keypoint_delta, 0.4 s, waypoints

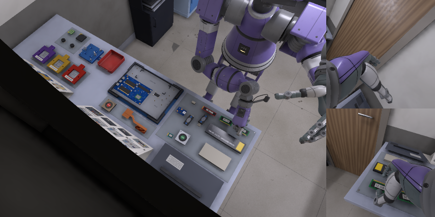R 368 1065 402, 26 94 -22, -58 -2 -81, 26, tips 16 18 107, 17 75 108, 6 43 74, -10 40 66. L 303 513 228, -91 24 -32, -34 -5 94, 96, tips 15 12 123, 21 -106 124, 4 -106 125, -13 -107 122. Base. Camera 1089, -3 90 44, 100 3 0

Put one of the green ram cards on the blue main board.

R500502501498499495503499502t500501500i500499500m500500499r500500499 L500500500 B500500500
